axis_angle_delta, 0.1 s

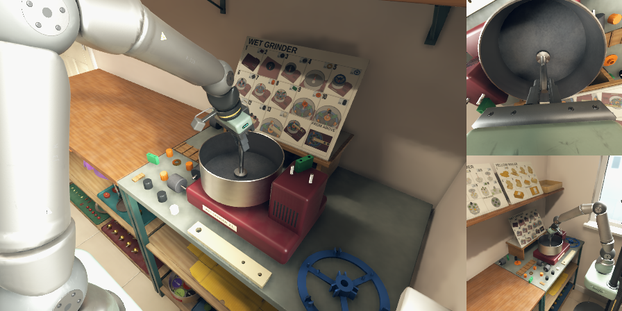R 564 24 1061, 33 -9 -94, 26 97 0, 15. Base. Camera 62 -350 1494, 62 50 -60, 63 -78 0

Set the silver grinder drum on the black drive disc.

position: -0.2 0.1 -0.5; rotation: -0.58 -0.81 -0.08 0.2; gripper: 0.0
